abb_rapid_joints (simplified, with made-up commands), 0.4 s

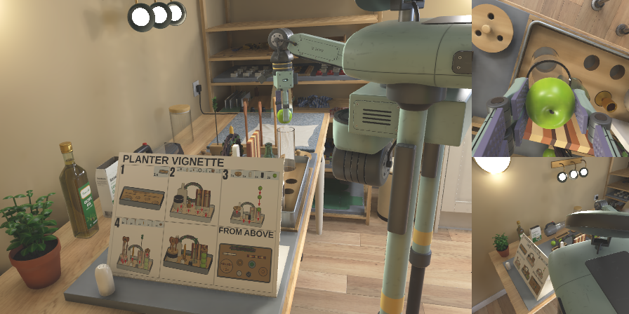R joints 90 110 -74 93 -65 106 -30, 596 -306 254, -5 5 -100, -63 77 7, 45. Torso joints 618. Base. Camera -44 840 625, 56 -74 -37, -81 -58 -7
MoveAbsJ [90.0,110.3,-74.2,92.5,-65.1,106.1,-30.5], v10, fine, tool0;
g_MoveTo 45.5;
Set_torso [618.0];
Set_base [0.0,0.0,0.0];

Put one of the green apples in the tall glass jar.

MoveAbsJ [90.3,109.8,-74.5,93.3,-65.3,105.7,-30.4], v20, fine, tool0;
g_MoveTo 35.2;
Set_base [-0.1,-0.2,0.0];
